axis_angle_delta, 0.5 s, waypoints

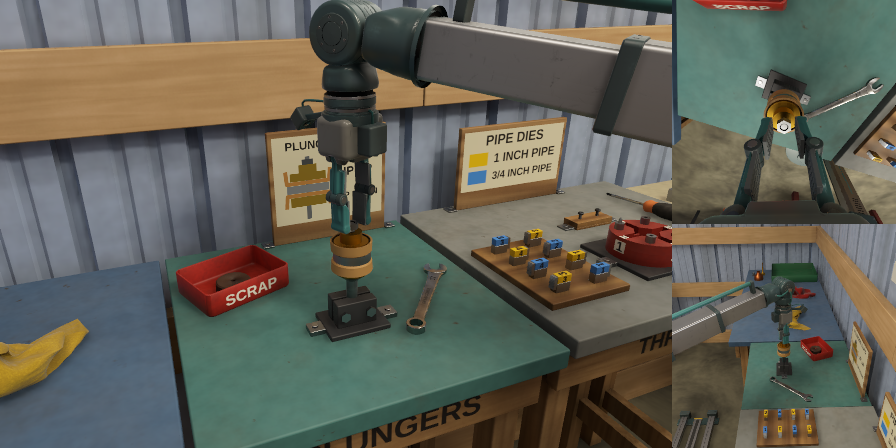R 504 -626 155, 0 0 -100, -91 -41 0, 27. Camera 743 -51 401, -33 -87 -38, -93 36 -2

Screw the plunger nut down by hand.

position: 0.0 0.0 0.0; rotation: 0.08 -0.02 -1.00 0.1; gripper: 0.0
